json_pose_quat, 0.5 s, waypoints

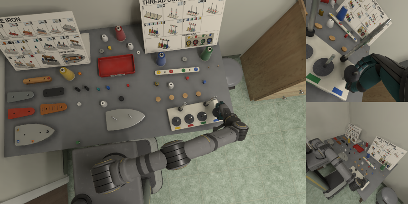R 254 -534 75, 0 1 -100, 99 -13 0, 44, tips 13 10 104, 18 68 105, 3 66 105. Base. Camera 152 -180 1095, 19 -3 -98, -15 -99 0
{"arm": {"position": [0.254, -0.534, 0.075], "rotation": [0.002, -0.751, -0.661, -0.002], "gripper": 0.044, "thumb": [0.013, 0.010, 0.104], "index": [0.018, 0.068, 0.105], "middle": [0.003, 0.066, 0.105]}, "base": [0.000, 0.000, 0.000]}

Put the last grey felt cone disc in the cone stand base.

{"arm": {"position": [0.253, -0.534, 0.032], "gripper": 0.029, "thumb": [0.013, 0.024, 0.103], "index": [0.017, 0.060, 0.104], "middle": [0.004, 0.061, 0.104]}}
